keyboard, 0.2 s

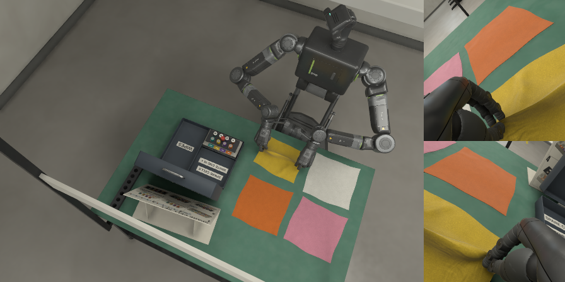R 278 1713 811, 15 98 -9, -47 -1 -88, 0, tips 12 47 124, 22 46 124, 6 60 125, -10 43 56, -22 42 51. L 450 1714 711, -2 100 -1, 49 2 87, 0, tips 16 -40 122, 23 -55 125, 6 -54 124, -10 -43 56, -22 -42 51. Base. Camera 2564, -1 90 45, 100 1 0

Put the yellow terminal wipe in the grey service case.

L> r2
